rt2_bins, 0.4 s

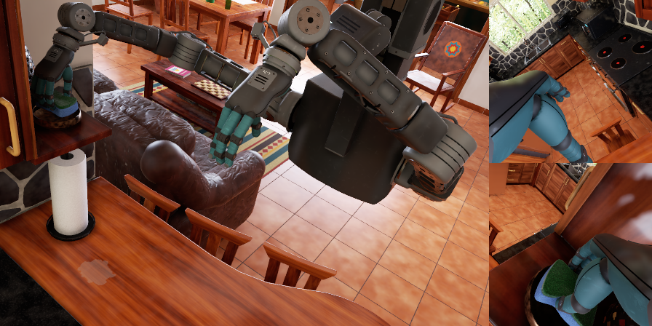R 522 -629 574, -1 -1 -100, 97 26 -1, 39, tips 16 17 125, 21 72 126, 3 70 126, -13 70 122. L 563 -43 767, 0 0 -100, -100 0 0, 96, tips 15 12 123, 21 -106 124, 4 -106 125, -13 -107 122. Base. Camera 1096 272 1144, -73 -40 -56, -58 80 18

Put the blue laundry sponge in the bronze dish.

0 129 128 108 128 128 128 190 128 128 128 128 128 128 128 128 128 128 128 128 128 128 128 128 128 128 0 128 128 128 128 128 128 128 128 128 128 128 128 128 128 128
